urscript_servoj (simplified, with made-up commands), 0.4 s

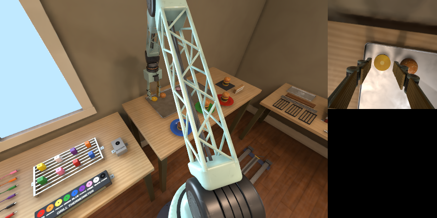R joints 20 51 90 0 39 -20, 843 -292 52, 0 0 -100, 0 -100 0, 67. Torso joints 211. Camera 48 163 765, 59 -41 -69, -57 -82 0
servoj([0.3459, 0.8946, 1.5744, 0.0042, 0.6732, -0.3461])
rq_move(157)
set_torso([0.211])

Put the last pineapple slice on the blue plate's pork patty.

servoj([0.3457, 0.9222, 1.5742, 0.0043, 0.6450, -0.3460])
rq_move(178)
